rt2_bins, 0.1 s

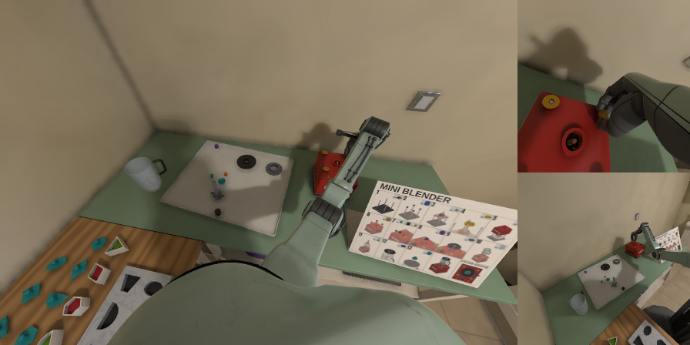R 422 -698 144, 1 0 -100, 52 -86 1, 15, tips 15 39 148, 31 71 149, 9 77 150, -14 51 67. Base. Head -29 49. Camera 100 -37 713, 57 -31 -76, -48 -88 0

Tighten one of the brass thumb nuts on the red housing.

0 128 128 128 128 127 127 254 128 128 128 128 128 128 128 128 128 128 128 128 128 128 128 128 128
